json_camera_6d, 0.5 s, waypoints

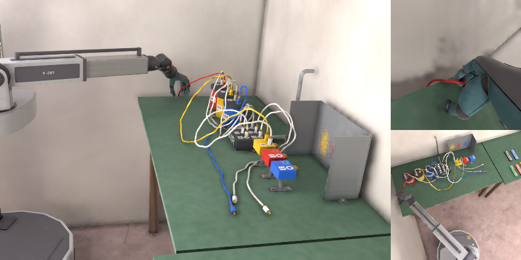R -87 -195 2261, -2 85 53, 72 -36 60, 42, tips 15 19 122, 21 76 123, 4 76 123, -12 76 120, -28 78 107. Base. Camera 1518, 5 -92 -38
{"arm": {"position": [-0.087, -0.195, 2.261], "rotation": [-0.696, -0.390, 0.603, 0.718, -0.360, 0.596], "gripper": 0.042, "thumb": [0.015, 0.019, 0.122], "index": [0.021, 0.076, 0.123], "middle": [0.004, 0.076, 0.123], "ring": [-0.012, 0.076, 0.120], "little": [-0.028, 0.078, 0.107]}, "base": [0.000, 0.000, 0.000]}

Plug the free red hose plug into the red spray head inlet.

{"arm": {"position": [-0.142, -0.186, 2.255], "rotation": [-0.805, -0.353, 0.477, 0.585, -0.341, 0.736], "gripper": 0.042, "thumb": [0.015, 0.019, 0.122], "index": [0.021, 0.076, 0.123], "middle": [0.004, 0.076, 0.124], "ring": [-0.012, 0.077, 0.120], "little": [-0.027, 0.079, 0.107]}, "base": [0.000, 0.000, 0.000]}
